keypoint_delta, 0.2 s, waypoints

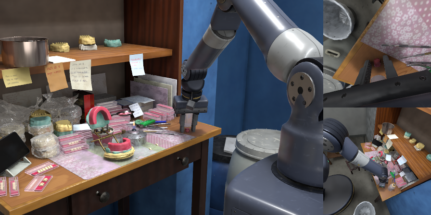R 97 429 1235, -5 98 21, -98 0 -20, 30. Camera 444, 0 28 96, 100 -1 0

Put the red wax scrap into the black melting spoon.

R499500499498499501507500503
